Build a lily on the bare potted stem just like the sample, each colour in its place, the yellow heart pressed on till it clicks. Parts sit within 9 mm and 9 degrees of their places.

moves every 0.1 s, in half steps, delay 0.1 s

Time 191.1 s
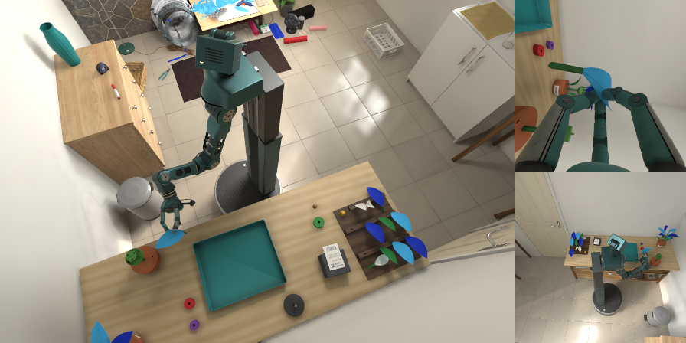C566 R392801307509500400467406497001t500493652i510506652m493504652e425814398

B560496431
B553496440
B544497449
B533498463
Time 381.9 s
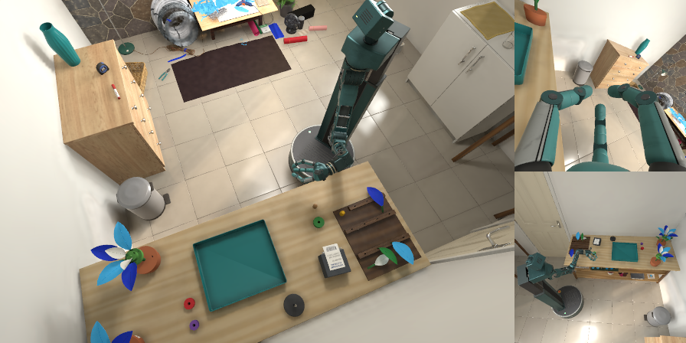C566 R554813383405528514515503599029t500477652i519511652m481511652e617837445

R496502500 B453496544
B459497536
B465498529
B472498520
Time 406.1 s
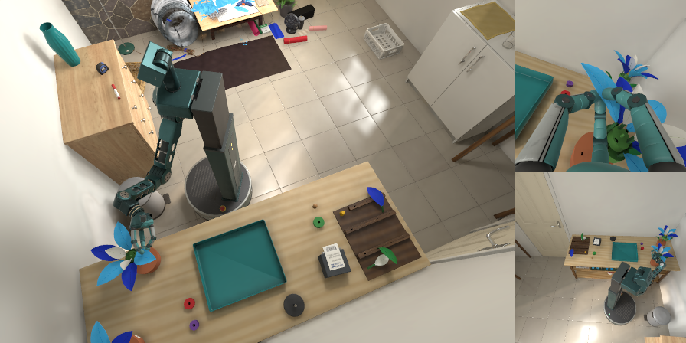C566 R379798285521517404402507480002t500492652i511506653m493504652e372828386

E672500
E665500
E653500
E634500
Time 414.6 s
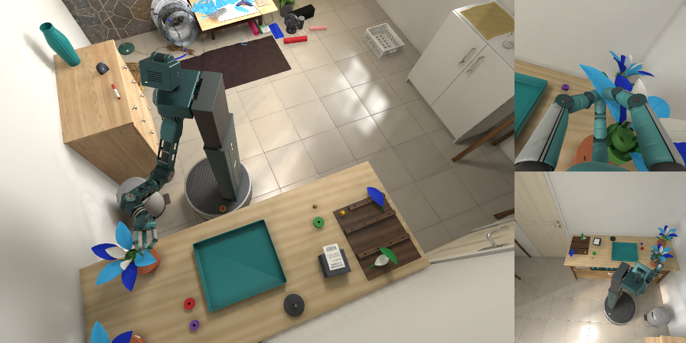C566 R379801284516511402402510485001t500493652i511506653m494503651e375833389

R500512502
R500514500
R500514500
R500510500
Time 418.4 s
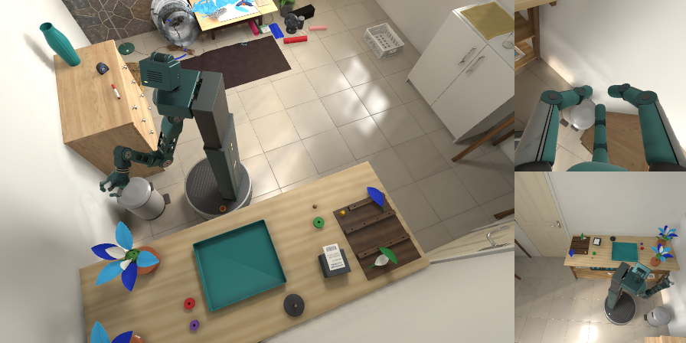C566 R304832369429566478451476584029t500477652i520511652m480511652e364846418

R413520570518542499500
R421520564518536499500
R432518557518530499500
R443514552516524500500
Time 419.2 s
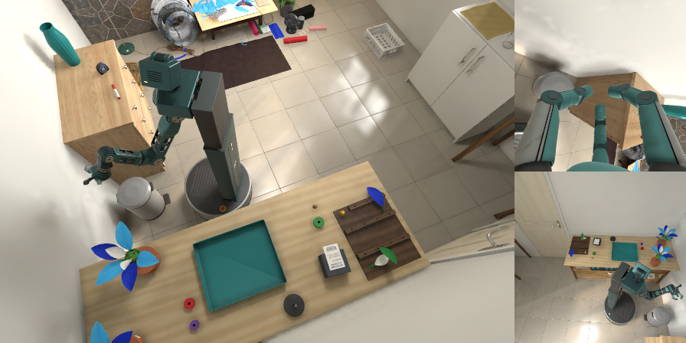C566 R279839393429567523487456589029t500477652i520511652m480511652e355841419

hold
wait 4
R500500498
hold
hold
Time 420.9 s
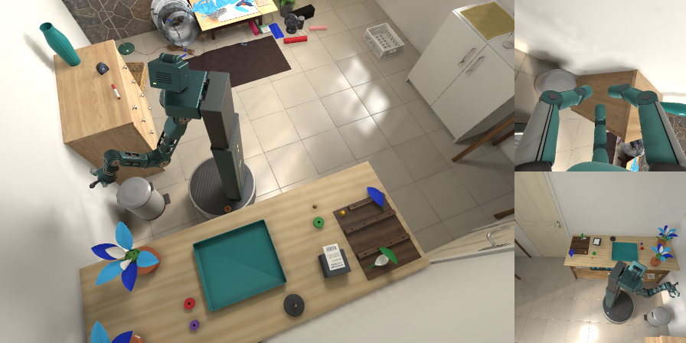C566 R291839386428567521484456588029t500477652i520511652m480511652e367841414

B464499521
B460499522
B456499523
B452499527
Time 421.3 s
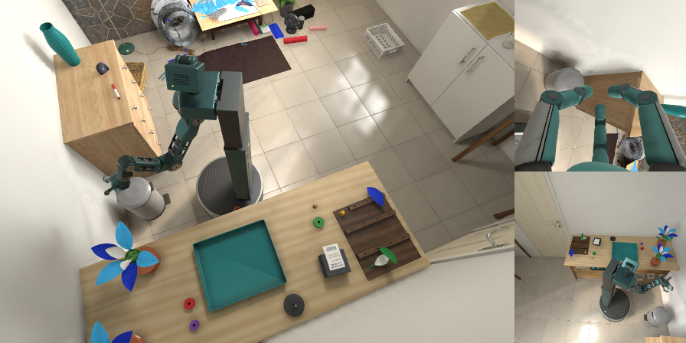C566 R312839375427567516478456587029t500477652i520511652m480511652e386841409

R502500500 B448499529
B445498531
B442498533
B439498534
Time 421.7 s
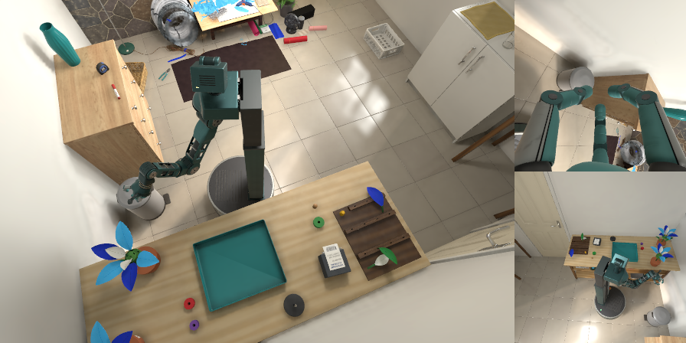C566 R342839363426567509470456585029t500477652i520511652m480511652e413841403

R500498500 B436498534
B433498537
B431497538
B430497539
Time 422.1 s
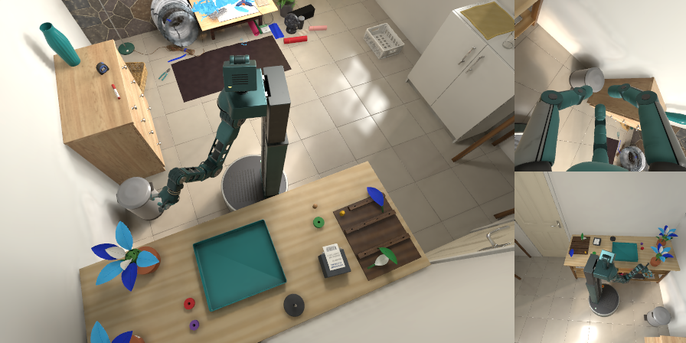C566 R380839352425567501461456581029t500477652i520511652m480511652e445841399

B428497539
B427497539
R500500502500498500500 B426497541
B425497541
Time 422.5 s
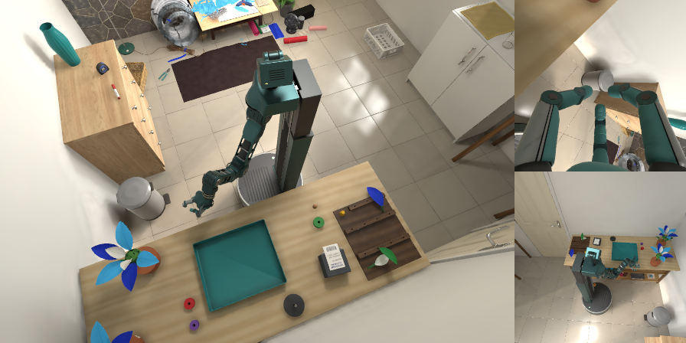C566 R422839344426566491451455575029t500477652i520511652m480511652e481841400

B424497542
B423497542
B424497542
B425497541
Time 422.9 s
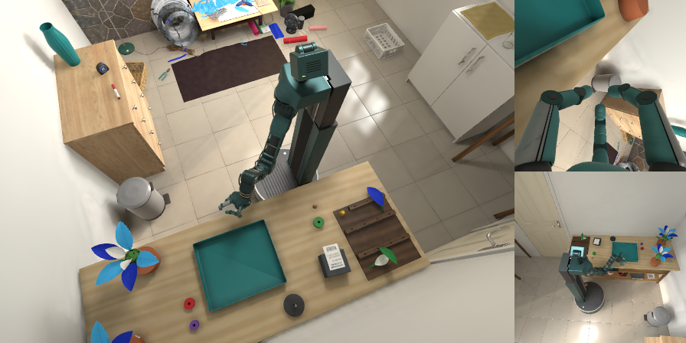C566 R467839343428566482442455568029t500477652i520511652m480511652e519841405

B425497541
B426497541
B427497540
B429497539
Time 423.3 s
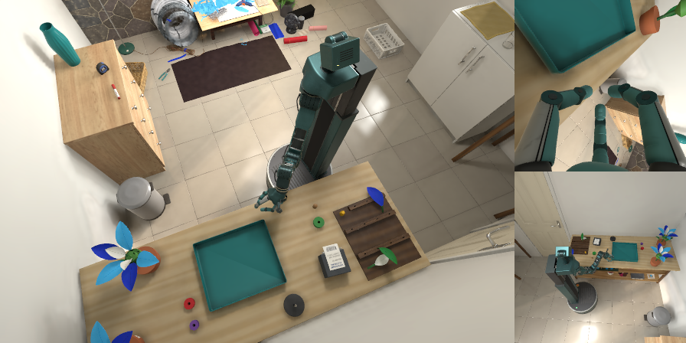C566 R511839346430566473434455560029t500477652i520511652m480511652e554841415

B431497538
B433497537
B435497534
B437497533
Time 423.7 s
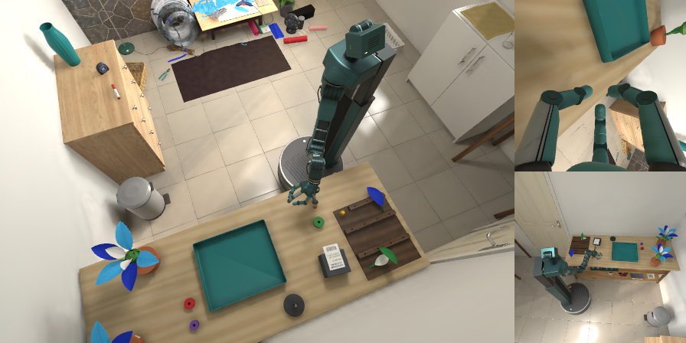C566 R551839354434566465427455552029t500477652i520511652m480511652e586841428

B441498531
B444498529
B447498529
B451498527
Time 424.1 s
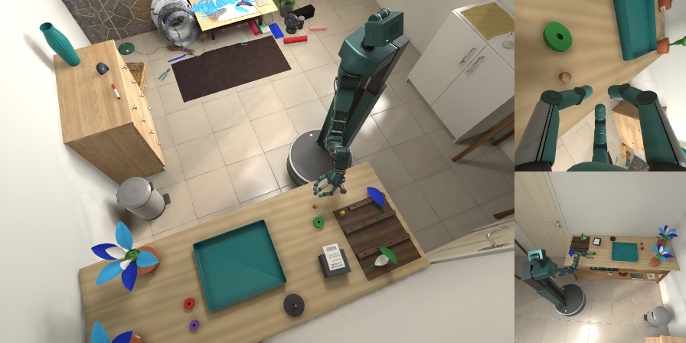C566 R583839365438566459423455545029t500477652i520511652m480511652e611841441

B455498524
B458499521
B462499518
R497500500 B467499516
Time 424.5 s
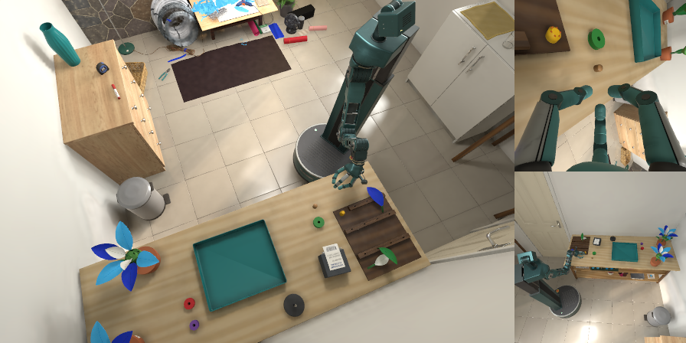C566 R606839375441566454420455539029t500477652i520511652m480511652e628841452

R497500500 B471499514
B475499511
B480499508
B485500506
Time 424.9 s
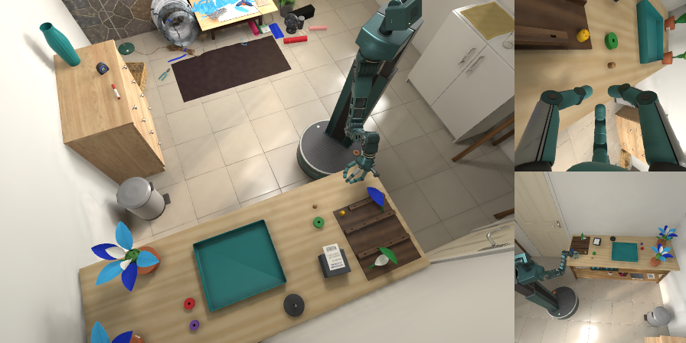C566 R620839381443566452418455536029t500477652i520511652m480511652e639841460

B489500504
B493500503
B499500504
B504500509
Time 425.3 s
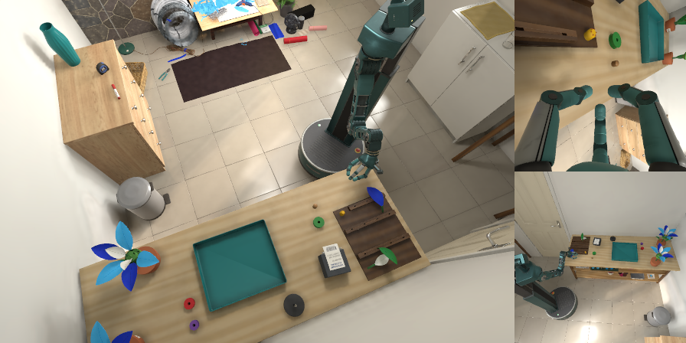C566 R623838384443566451418455535029t500477652i520511652m480511652e641841462

B508500519
B511500531
R501500499 B516500541
B520501550
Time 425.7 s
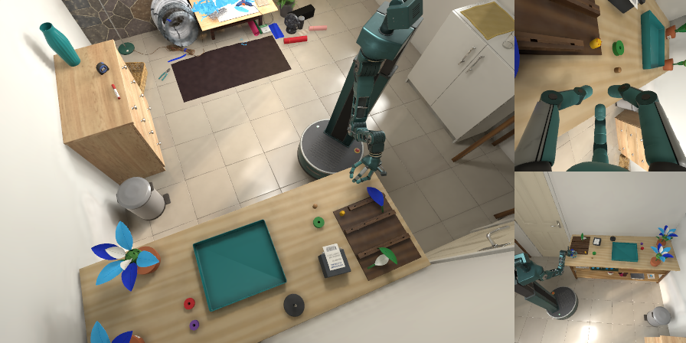C566 R630839378447566448415456529029t500477652i520511652m480511652e643841458

R501502499 B524501558
B527502566
B530502572
R502500499 B532502578
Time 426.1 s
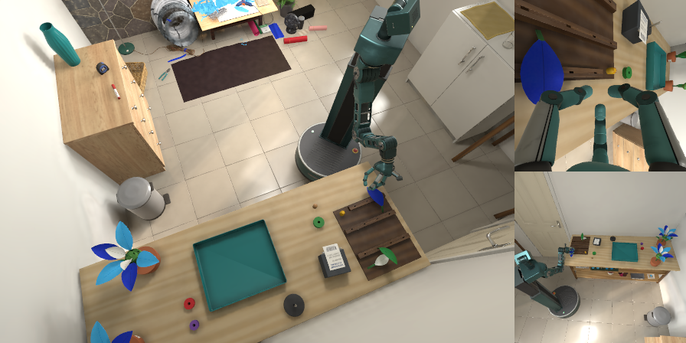C566 R650839367457566439412456514029t500477652i520511652m480511652e649841448

B533503581
R502500499 B535503585
B536503586
B536504585
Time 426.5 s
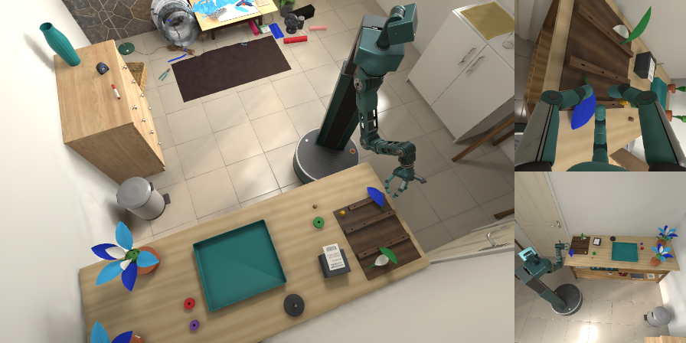C566 R680839358472566431411455493029t500477652i520511652m480511652e660841437

B536504585
B535504580
B533503575
B531503570
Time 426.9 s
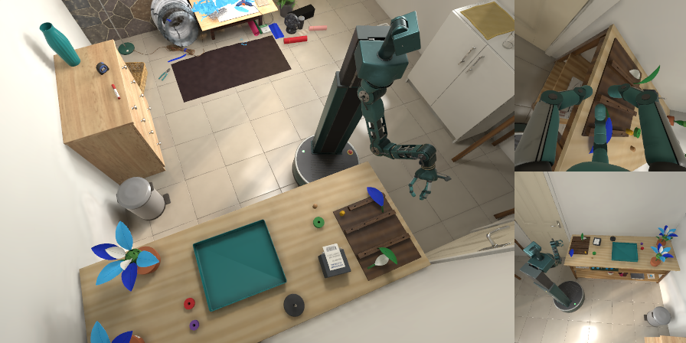C566 R712839357490567426415455471029t500477652i520511652m480511652e673841428

B529503564
B526503558
B522502548
R498500500 B518502539
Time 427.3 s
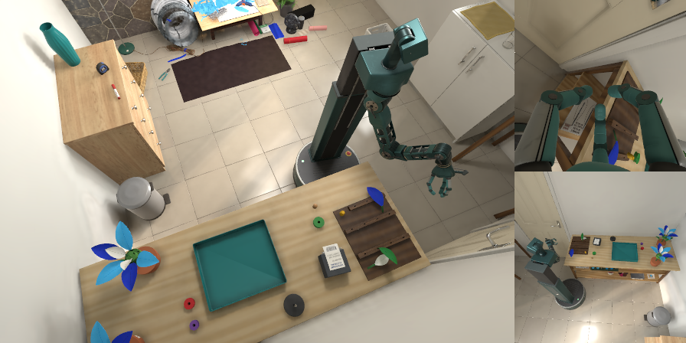C566 R736839361504567425422455456029t500477652i520511652m480511652e684841424

B514502531
B510502523
R498498500 B506501513
hold
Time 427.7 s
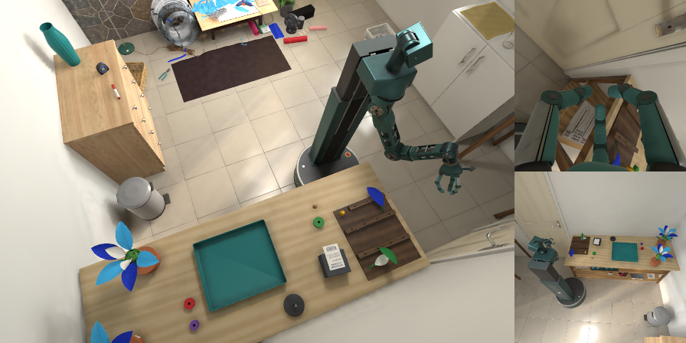C566 R744839363509567426425455451029t500477652i520511652m480511652e689841423

hold
hold
hold
hold
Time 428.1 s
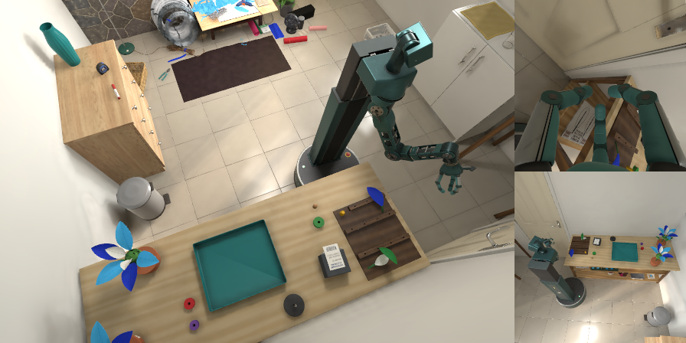C566 R744839363509566426425455451029t500477652i520511652m480511652e689841422

hold
hold
hold
R483506482496512501500 B500500500
R467514461491524504500
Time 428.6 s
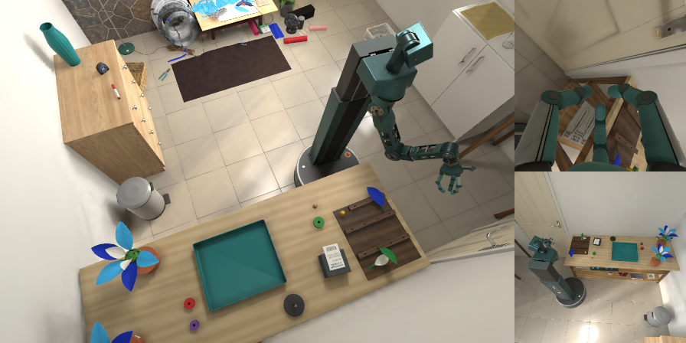C566 R744839363509566426425455452029t500477652i520511652m480511652e688841423

R449518446486534508500
R436518439480540510500
R421516434475544514500
R410514430473548515500
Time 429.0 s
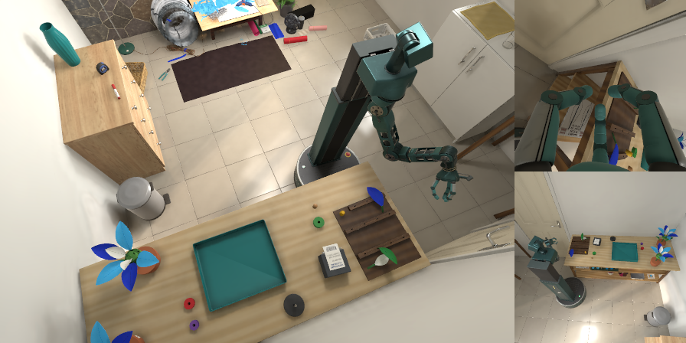C566 R732842351484557419418446479029t500477652i520511652m480511652e685843423

R407510423471550515500
R407510421471550515500
R410510418473548513500
R412510416475546512500
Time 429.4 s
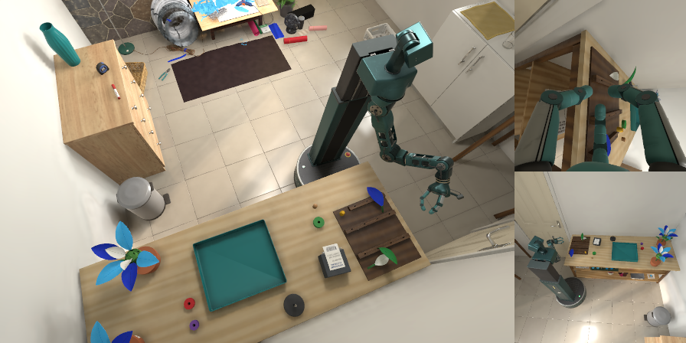C566 R711844334449536422425437520029t500477652i520511652m480511652e683843420

R413512414478542510500
R413516414480538508500
R413516420482532509500
R416516427482526509500
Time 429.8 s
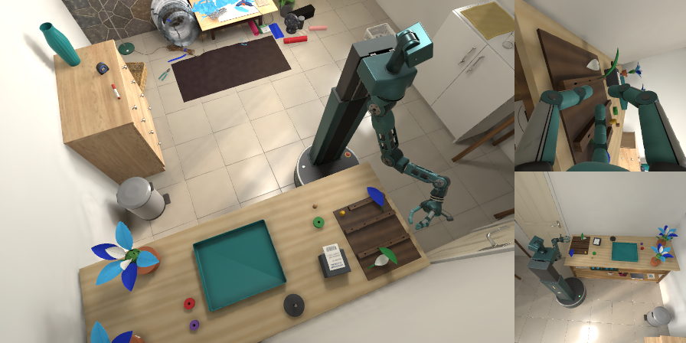C566 R691847317425520437441438551029t500477652i520511652m480511652e682838409

R421516436487520506500
R427516445489516504500
R437512455493510503500
R446510463496504501500
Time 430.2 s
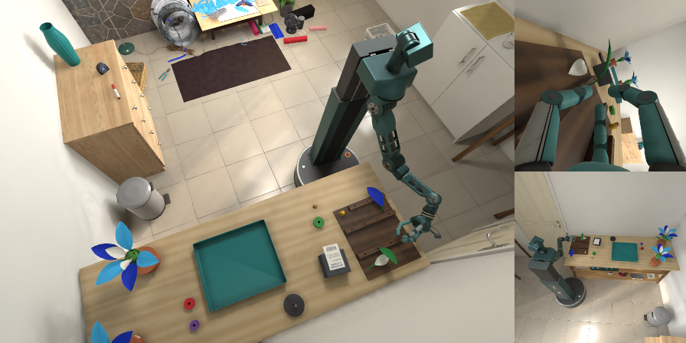C566 R674850304415511448452441565029t500477652i520511652m480511652e679834400

R454506473
R463504479500500500500
R480502488
hold
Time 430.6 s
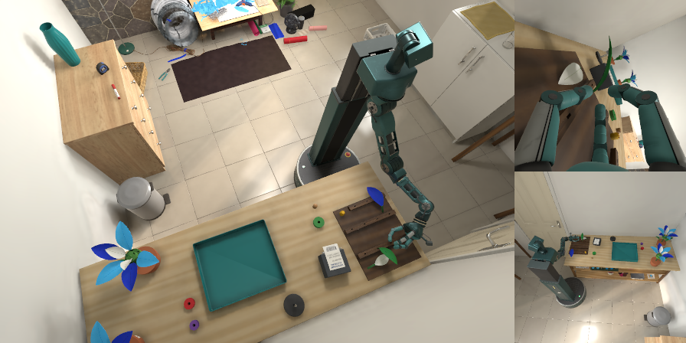C566 R665851298415510449453441566029t500477652i520511652m480511652e675833398

hold
hold
R498500502501494506500t500501500i499500500
R493500503502490511500t500503499i496498499m504497499
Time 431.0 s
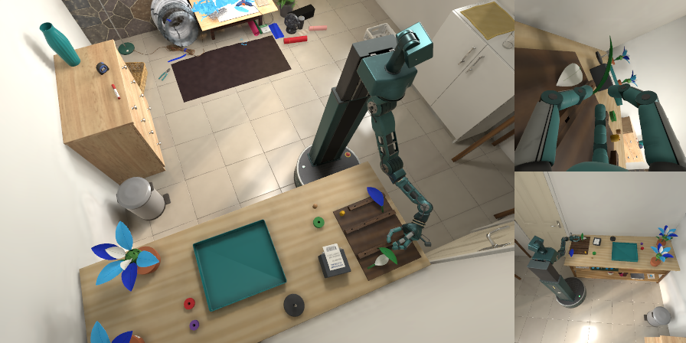C566 R665851298416509447453440565029t500478652i520511652m480511652e675834399

R486502497503492507500t500502500i499499500m502499500
R480500488t500501500
R473502483t500504499i496497498m505497498
R471502480t500499500i500500501m501500500
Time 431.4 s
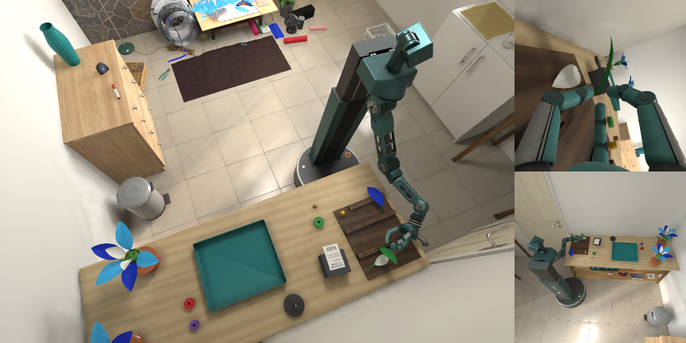C566 R661851296417507444453438563023t500480652i517510652m483510652e672835399

R475502483t500503499i496498499m504497498
R480500486t500499501i501501501m498501501
R486500489t500501500i499499499m501499500
R489500494t500504499i495497498m505497498
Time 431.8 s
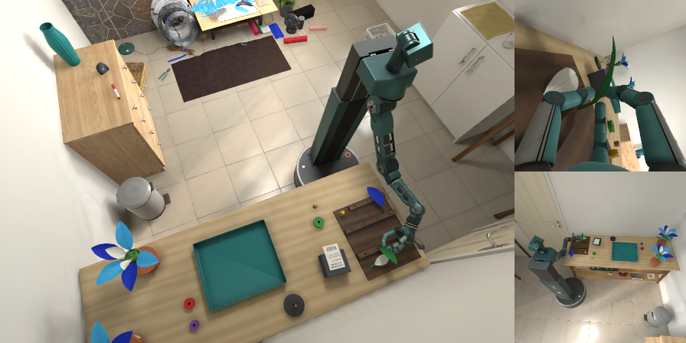C566 R657851293417507444453438563020t500481652i516509651m485509651e670834397

Rt500501500i499500500m500500501
Rt500499501i502501502m497501502
Rm496503502
hold
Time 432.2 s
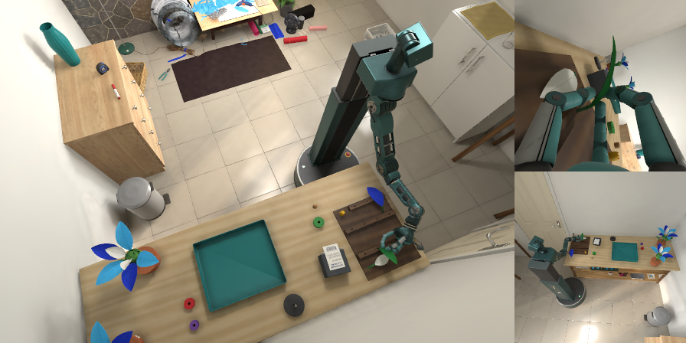C566 R656851293417507444453438563020t500481652i516509652m484509652e670834397

Rt500502500i498499500m503499500
R500500498t500505500i495497500m504497500
Rt500505500
R500500500t500505500i495497500m505497500
Rt500505500i495497500m505497500
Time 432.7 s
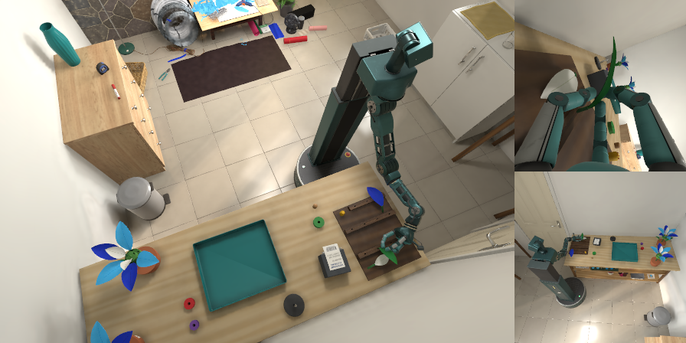C566 R656851293417507444453438563013t500486653i513507653m487507653e670834397

Rt500505500i495497500m505497500
Rt500505500i499499499m501499499
Rt500502499i496498498m503498498
Rt500504497i492495495m508496495
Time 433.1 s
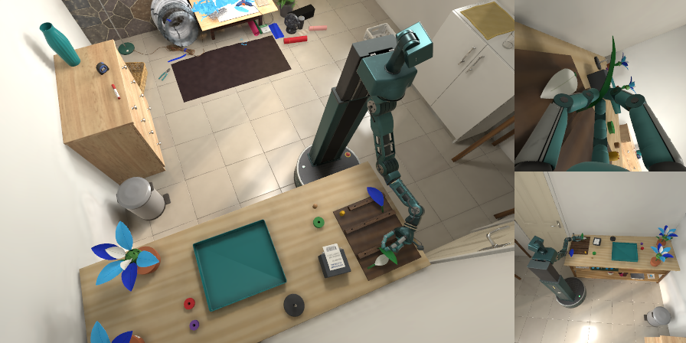C566 R656851293417507444453438563006t500490653i510506654m490506653e670834397

Rt500507495i488493493m512493493
R500498500t500508495i488493492m512493493
R500492498i489494494
R502484498i491495495m509495495
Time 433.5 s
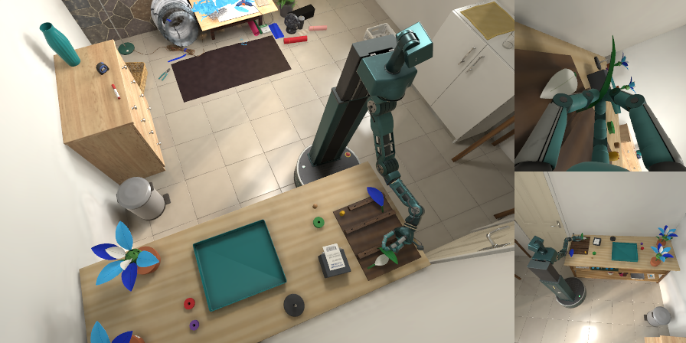C566 R656851293417507444453438563002t500490652i507504651m493504651e670834397

R502474498
R502468498m508495495
R502464498
R502466498
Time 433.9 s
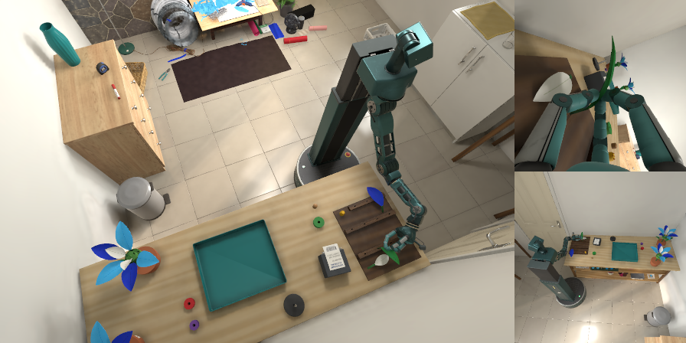C566 R656845292417507444452438563001t500489652i507504652m493504651e670834396

R500480498
R500494500500500502500t500509496m507495496
R500500500i492494496m507494496
Ri493494496m507494496
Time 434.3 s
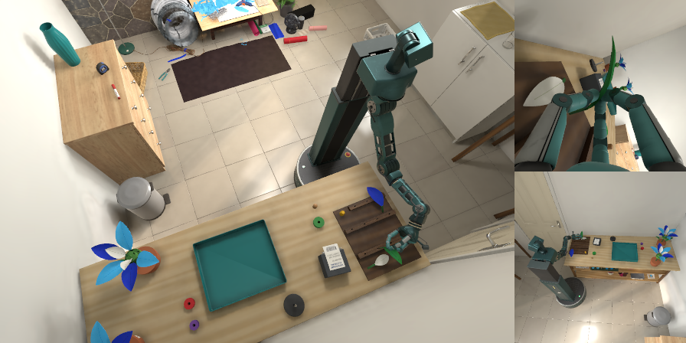C566 R657842292417506444453438563002t500489652i507504652m493504651e670833396

R504498503i493494495m507494495
R524496515502494500500i493494495m507494495
R549494532504488501500i493494495m507494495
R570490548506482499500i493494495m506494495
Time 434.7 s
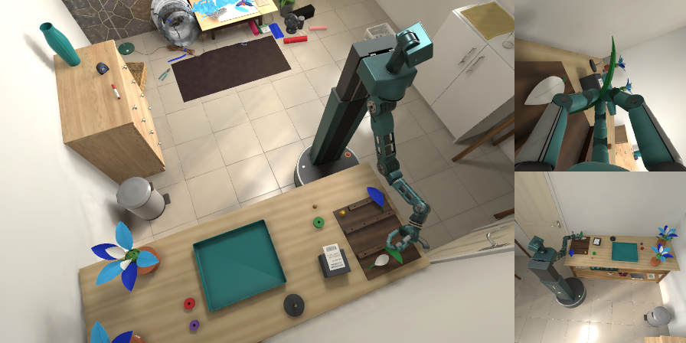C566 R660841294419507442451437561001t500489652i507504652m493504651e671836399

R582486560508478500500t500509495i493493495m506494495
R591486568512472502500i493493495m506493496
R598486572514464503500i494493495m506493496
R602486572516458503500i494493495m506493496
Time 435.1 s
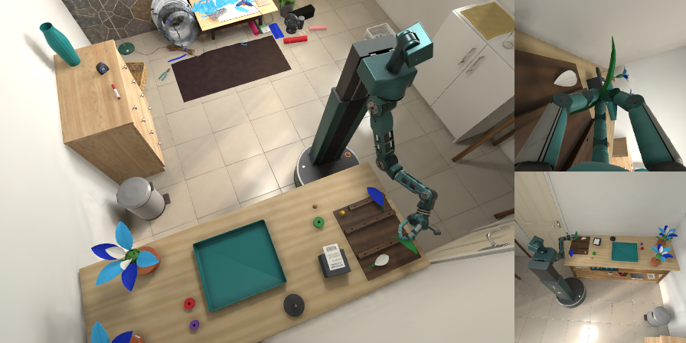C566 R679839307432511428441433545001t500490652i507504652m493504651e674842411

R605486571517454505500i494493496m506493496
R603486569515452507500i494493496m506493496
R601484566515450507500i494493496m506493496
R601484568513446507500i494493496m506493496
